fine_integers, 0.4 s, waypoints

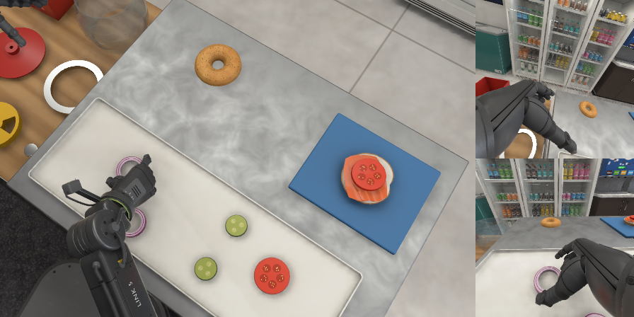R 425 -122 922, 32 56 -76, 87 -50 0, 48, tips 12 -3 104, 12 80 106, 6 37 62, -8 34 55, -18 33 50. L 553 92 1118, 13 -77 -63, -96 -24 10, 81, tips 13 10 103, 18 -89 104, 3 -89 105, -11 -90 102, -24 -88 86. Base. Camera 254 -452 1765, 31 16 -94, 42 -91 -1
42536,-12212,92195,-23083,-13318,-8442,4849,1230,-254,10416,1229,8026,10558,560,3683,6212,-799,3417,5507,-1812,3306,4963,55307,9210,111762,19248,-14253,8232,8060,1263,1029,10332,1775,-8898,10427,335,-8947,10526,-1057,-9014,10208,-2365,-8786,8575,0,0,0

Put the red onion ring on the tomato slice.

42821,-11667,89429,-23039,-13258,-8421,4840,1226,-245,10418,1234,8071,10478,558,3679,6170,-800,3418,5429,-1798,3307,4968,55310,9213,111765,19240,-14257,8246,8060,1262,1028,10332,1776,-8898,10427,335,-8947,10526,-1057,-9014,10208,-2365,-8786,8575,-3,-8,0
